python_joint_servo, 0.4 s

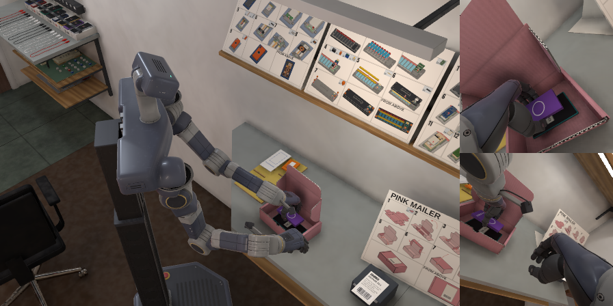R joints 2 16 40 109 38 -96 -56, 459 -303 174, 25 12 -96, 87 41 28, 11, tips 15 34 124, 21 59 126, 4 59 126, -12 60 121, -28 62 110. L joints -28 41 -33 61 -16 -93 83, 512 -76 72, 0 0 -100, -87 -49 0, 45, tips 15 -19 124, 21 -78 125, 4 -79 125, -13 -79 122, -28 -75 109. Torso joints 696. Base. Camera 139 -1238 1545, 9 73 -68, 99 -16 -5
right.servo_j([0.041, 0.278, 0.705, 1.901, 0.669, -1.674, -0.981])
right.gripper.move(0.011)
right.move_thumb(0.015, 0.034, 0.124)
right.move_index(0.021, 0.059, 0.126)
right.move_middle(0.004, 0.059, 0.126)
right.move_ring(-0.012, 0.060, 0.121)
right.move_little(-0.028, 0.062, 0.110)
left.servo_j([-0.488, 0.710, -0.576, 1.068, -0.280, -1.620, 1.447])
left.gripper.move(0.045)
left.move_thumb(0.015, -0.019, 0.124)
left.move_index(0.021, -0.078, 0.125)
left.move_middle(0.004, -0.079, 0.125)
left.move_ring(-0.013, -0.079, 0.122)
left.move_little(-0.028, -0.075, 0.109)
torso.move(0.696)
base.move(0.000, 0.000, 0.000)

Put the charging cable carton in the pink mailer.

right.move_index(0.021, 0.059, 0.125)
right.move_middle(0.004, 0.059, 0.125)
right.move_little(-0.028, 0.063, 0.110)
left.servo_j([-0.506, 0.682, -0.577, 0.950, -0.294, -1.495, 1.513])
left.gripper.move(0.030)
left.move_thumb(0.016, -0.035, 0.121)
left.move_index(0.020, -0.069, 0.124)
left.move_middle(0.005, -0.075, 0.124)
left.move_ring(-0.012, -0.076, 0.121)
left.move_little(-0.028, -0.076, 0.109)
